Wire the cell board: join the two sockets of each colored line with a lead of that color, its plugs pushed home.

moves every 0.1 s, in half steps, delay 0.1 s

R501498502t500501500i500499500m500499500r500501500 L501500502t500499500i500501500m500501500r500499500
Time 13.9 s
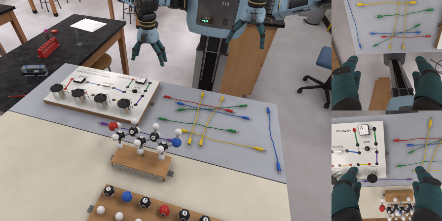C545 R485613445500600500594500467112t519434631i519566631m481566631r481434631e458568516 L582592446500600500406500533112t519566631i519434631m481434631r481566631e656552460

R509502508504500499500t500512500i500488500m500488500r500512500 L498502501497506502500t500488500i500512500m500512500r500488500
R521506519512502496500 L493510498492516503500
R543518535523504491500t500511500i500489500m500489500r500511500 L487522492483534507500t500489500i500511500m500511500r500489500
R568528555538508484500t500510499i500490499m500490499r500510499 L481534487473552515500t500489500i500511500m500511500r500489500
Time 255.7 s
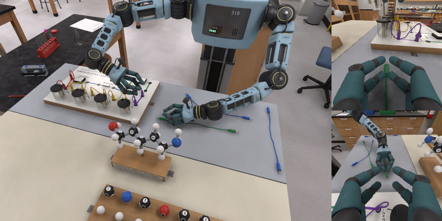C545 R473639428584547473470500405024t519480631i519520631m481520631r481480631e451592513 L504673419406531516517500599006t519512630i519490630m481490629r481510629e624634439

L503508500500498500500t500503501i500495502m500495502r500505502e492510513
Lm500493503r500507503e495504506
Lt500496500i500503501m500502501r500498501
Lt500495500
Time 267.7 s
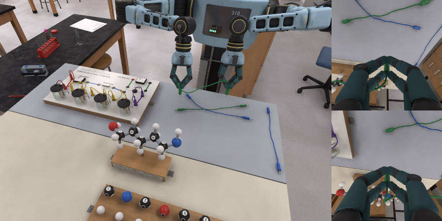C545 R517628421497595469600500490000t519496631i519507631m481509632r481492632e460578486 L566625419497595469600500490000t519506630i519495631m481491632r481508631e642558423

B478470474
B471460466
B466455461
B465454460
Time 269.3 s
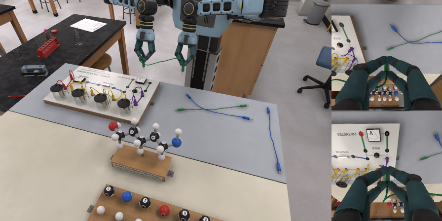C545 R477628471491595470596500471000t519496631i519507631m481509632r481492632e433578546 L524625459491595470596500471000t519506630i519495631m481491632r481508631e599558447

hold
hold
hold
hold
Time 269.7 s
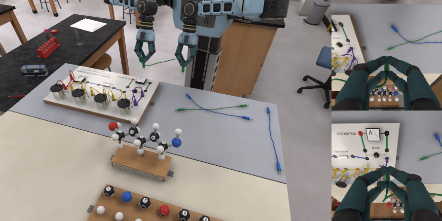C545 R477628470491595471596500471000t519496631i519507631m481509632r481492632e433578546 L524625459491595471596500471000t519506630i519495631m481491631r481508631e599559447

hold
R501502502 L501502502
R501518502 L491512504
R502542503 L480522507
R502580503 L471532511
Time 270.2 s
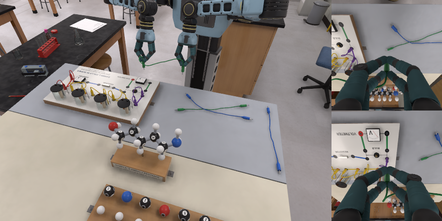C545 R477628471491595471596500471000t519496631i519507631m481509632r481492632e433579546 L524626459491595471596500471000t519506630i519495631m481491632r481508631e599559447

R501610504 L467536512
R501624504 L474528509
R501620504
R504596505e504538495
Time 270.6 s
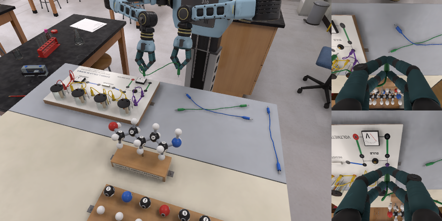C545 R477643471491595471596500471000t519496631i519507631m481509632r481492632e433585545 L519631460492595471596499471000t519506630i519495631m481491631r481508631e592561447

R504566505e504522495
R504536502
R504516502
L501500502
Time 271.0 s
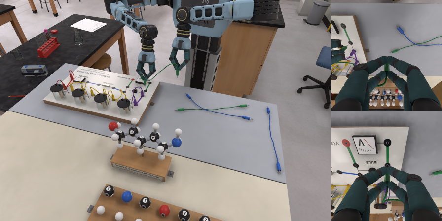C545 R477656471491595471596500471000t519496631i519507631m481509632r481492632e434590545 L518632460491595471596500471000t519506630i519495631m481491632r481508631e591561447

R501502502
hold
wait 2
R503506500501502502500
R504514499502502503500
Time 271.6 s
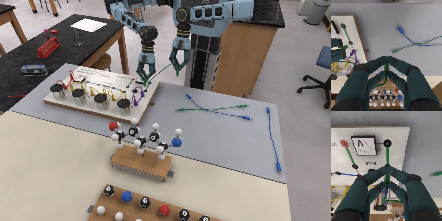C545 R477657471491595471596500471000t519496631i519507631m481509632r481492632e434590545 L518632460491595471596500471000t519506630i519495631m481491632r481508631e591561447

R504518499
R504518499
R503516500
R501516502
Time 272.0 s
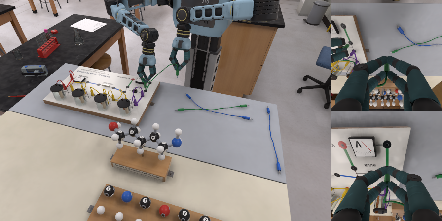C545 R477659471490595472595502470000t519496631i519507631m481509632r481492632e434591543 L518632460491595471596500471000t519506630i519495631m481491632r481508631e591561447

R501516502
R501518502
R501520502
R501524502
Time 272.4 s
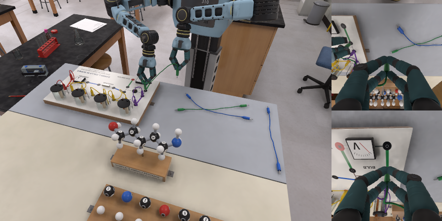C545 R477662471489595472595502470000t519496631i519507631m481509632r481492632e435592543 L518632460491595471596500471000t519506630i519495631m481491632r481508631e591561447

R501524502
R501522502
R501524502
R501522502
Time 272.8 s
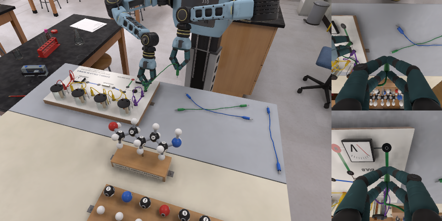C545 R478665471489595471595502470000t519496631i519507631m481509632r481492632e435594543 L519632461491595471596500471000t519506630i519495631m481491632r481508631e591561447

hold
hold
hold
R500512503r500521489
